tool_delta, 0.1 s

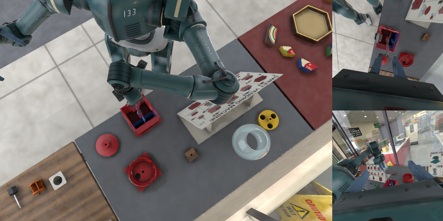R -462 608 305, 89 7 -44, -45 8 -89, 110. L -127 786 244, 0 100 0, 63 0 -78, 29. Base. Camera 1145, 0 97 24, 100 0 0

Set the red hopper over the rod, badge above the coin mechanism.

R500500500 L497507481500503481508
